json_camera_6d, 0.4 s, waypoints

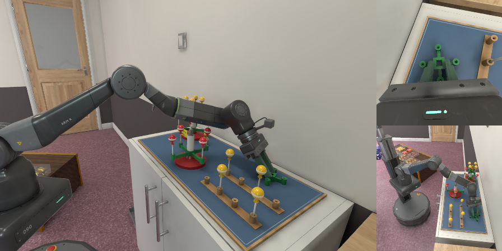R 269 153 642, 47 87 -10, -61 24 -76, 27. Base. Camera 378, 2 -95 -32
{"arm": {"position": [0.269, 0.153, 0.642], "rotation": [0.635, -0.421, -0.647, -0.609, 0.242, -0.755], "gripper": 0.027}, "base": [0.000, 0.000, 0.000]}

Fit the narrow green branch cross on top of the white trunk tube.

{"arm": {"position": [0.240, 0.063, 0.622], "rotation": [0.697, -0.454, -0.555, -0.487, 0.268, -0.831], "gripper": 0.020}, "base": [0.000, 0.000, 0.000]}
